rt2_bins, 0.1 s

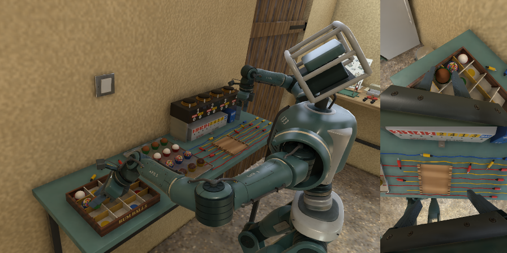R 357 -302 177, 0 -1 -100, 0 -100 1, 110. L 590 461 80, 61 27 -74, 42 -91 1, 40. Base. Camera 51 992 731, 36 -82 -45, -89 -45 10

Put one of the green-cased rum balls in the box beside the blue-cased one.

0 128 128 128 128 128 128 0 128 128 127 128 128 128 164 128 128 128
